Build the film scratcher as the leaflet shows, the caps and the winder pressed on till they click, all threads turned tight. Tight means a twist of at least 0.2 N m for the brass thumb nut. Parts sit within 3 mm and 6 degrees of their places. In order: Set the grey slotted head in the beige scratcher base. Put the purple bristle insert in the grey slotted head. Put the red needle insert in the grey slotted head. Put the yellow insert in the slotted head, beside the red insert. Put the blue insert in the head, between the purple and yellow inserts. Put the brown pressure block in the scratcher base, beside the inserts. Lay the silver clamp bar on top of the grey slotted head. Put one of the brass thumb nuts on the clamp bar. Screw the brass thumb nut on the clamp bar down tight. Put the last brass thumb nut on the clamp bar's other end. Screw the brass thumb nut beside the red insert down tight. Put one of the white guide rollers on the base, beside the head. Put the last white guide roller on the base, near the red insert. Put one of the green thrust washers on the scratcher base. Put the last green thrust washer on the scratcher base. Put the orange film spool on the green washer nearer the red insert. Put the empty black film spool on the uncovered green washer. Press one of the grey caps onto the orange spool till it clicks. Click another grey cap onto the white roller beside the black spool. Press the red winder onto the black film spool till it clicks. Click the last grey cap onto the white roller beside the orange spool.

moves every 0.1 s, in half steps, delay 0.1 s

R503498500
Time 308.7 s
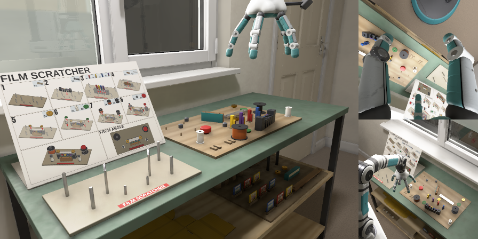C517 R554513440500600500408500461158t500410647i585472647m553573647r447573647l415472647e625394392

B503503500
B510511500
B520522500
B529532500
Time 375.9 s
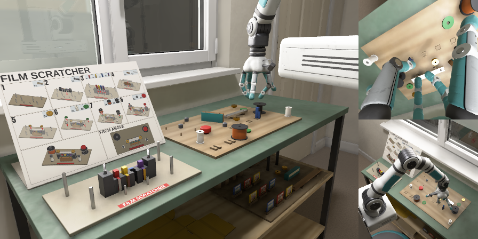C517 R573560513499600499422500563031t500477647i611464631m514519647r486519646l391465633e590417453

R514528515501498499500
R504514504
hold
hold
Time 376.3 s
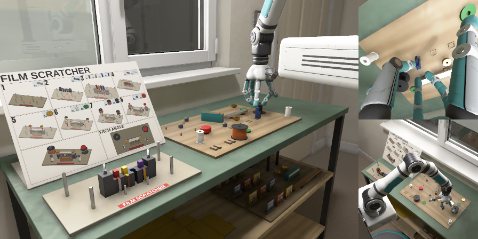C517 R577567518500600499421500561031t500477647i611464631m514519647r486519646l391465633e591423458

hold
hold
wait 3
R501504499t500503500m499498500r501499500l496499496
R501510499t500505500m497496500r503496500
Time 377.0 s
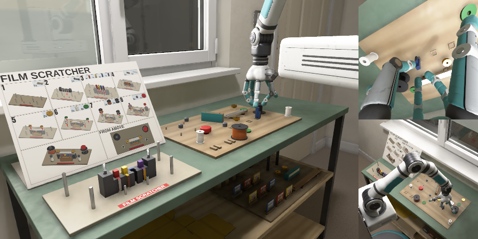C517 R576567518500600500421500562031t500477647i611464631m514519647r486519646l391465633e591423458

R501518499t500505500m497496500
R501520499t500506500m497496500r503496500
R501516499t500505500m497496500r503496500
R501510499t500506500m497496500r503496500
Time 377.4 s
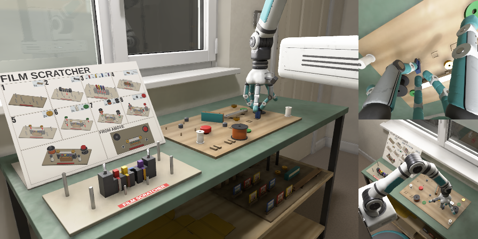C517 R576572518500600499421500562020t500483647i611464631m511515647r489515647l391465633e591425460

Rt500506500m496495500r503496500
Rt500506500m496495500r503496500
Rm496495500r503496500
Rt500503498m498497498r501498499
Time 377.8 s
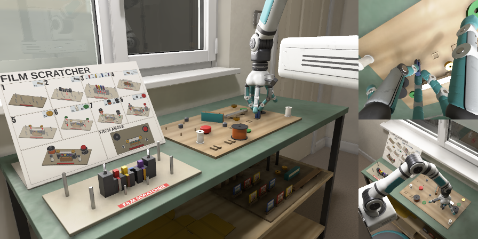C517 R576572518500600499421500562010t500489648i611464631m508511648r491512647l391465633e591426461

Rt500506496i500500499m497495496r503496497l497499498
Rt500510494i497501503m495493494r505494495l501500501
Rt500510494i494502505r505494495l504501504
Ri494502505l506502505
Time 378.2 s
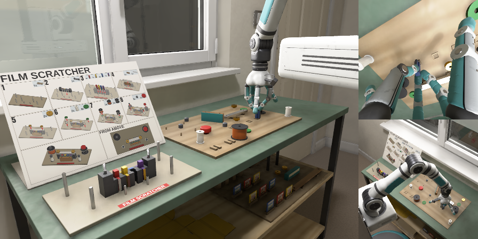C517 R576573518500600499421500562008t500489647i608465633m507510647r492511647l391464633e591426461

R501496499i494502505l506502505
R501492499i494502504l506502505
R501486499
R501480499
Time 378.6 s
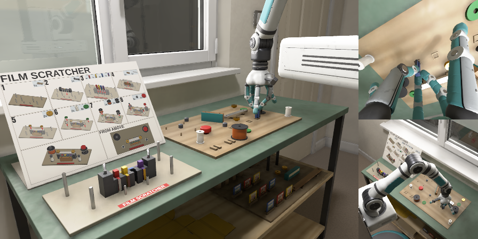C517 R576572518500600500421500562008t500490646i600467640m507509646r491511646l398467638e591426461

R501476499
R501476499
R501484499
hold
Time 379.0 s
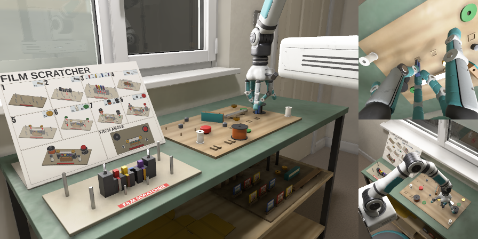C517 R576567518500600500421500562008t500490646i595469643m507509646r491511646l400467640e591423458

hold
R501486499
R501468499m495495496r506493495
R498442496
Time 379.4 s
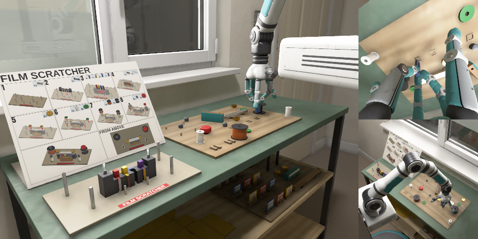C517 R576565518500600500421500562008t500490646i595469643m507509646r491511646l400467640e591422458

R494422489
R480416474
R465426458
R446450438500498500500
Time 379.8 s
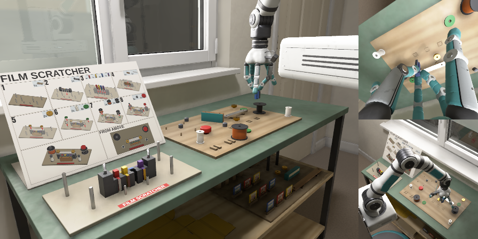C517 R573549514500600500421500562007t500490646i595469643m507509646r491511646l400467640e592413449

R433474422
R423490409501496499500
R418496405
R417500401500496500500
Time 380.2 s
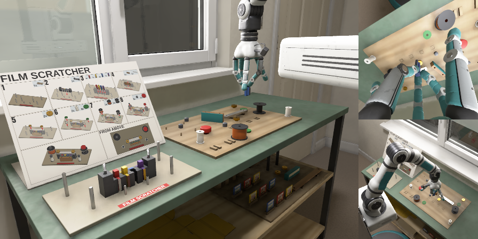C517 R557544496501600501420500560007t500490646i595469643m507509646r491511646l400467640e587405437

R417500401500496500500
R417498401501496499500
R417498401501498499500
R417498401500498497500
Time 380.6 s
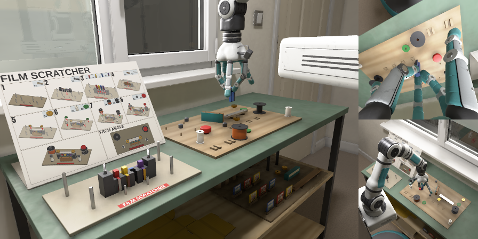C517 R539544475503600503418501558007t500490646i595469643m507509646r491511646l400467640e579402427

R418498403501496496500t499508496m495496497r507493495
R417500404503496497500
R415500403503496497500
R417498401501496496500
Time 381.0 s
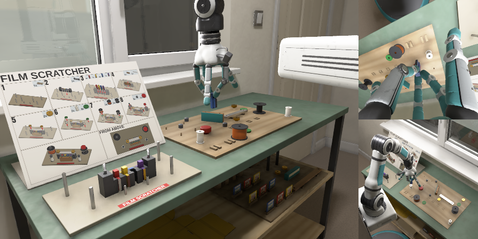C517 R520544454506600505417502556008t500490647i595469643m507510647r492511646l400467640e570401417

R415498403501496496500
R415498403504498496500
R415498403504498496500
R417498401503496494500
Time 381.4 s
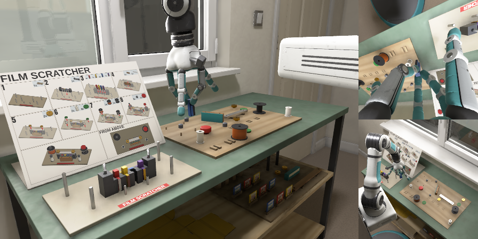C517 R501544433510599508416504554008t500490647i595469643m507510647r492511646l400467640e560405408

R417500401504496493500
R417500401504496493500
R417498404504496493500
R421498408505498494500
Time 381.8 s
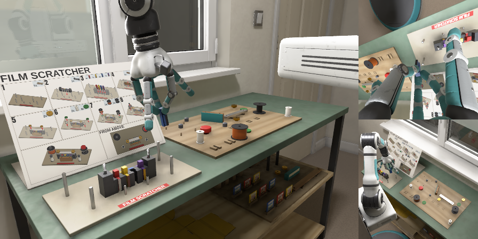C517 R483544411516598512415508552008t500490647i595469643m507510647r492511646l400467640e549412398

R429502415505498494500
R442510432503498494500
R458524451501498496500
R477542472
